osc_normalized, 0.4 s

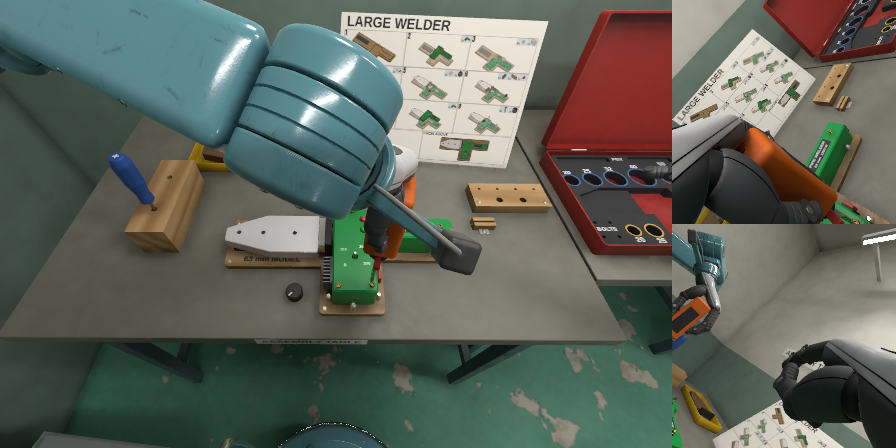R 461 -371 975, 37 72 -58, 26 52 81, 0, tips 33 78 95, 29 110 121, 6 40 65. L 393 -25 983, 1 -2 -100, -94 35 -2, 34, tips 25 -21 124, 23 -72 125, 7 -68 125. Base. Head 6 53. Camera 177 7 1267, 59 6 -80, 10 -100 0

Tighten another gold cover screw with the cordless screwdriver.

[0.000, 0.000, 0.000, 0.000, 0.000, 0.000, 1.00, 0.000, 0.000, 0.000, 0.000, 0.000, 0.000, 0.000, 0.000, 0.000, -0.001, 0.002, 0.014, 0.000, 0.000, 0.000, 0.61, 0.000, 0.000, 0.000, 0.000, 0.000, 0.000, 0.000, 0.000, 0.000, 0.000, 0.000, 0.000, 0.000, 0.000]
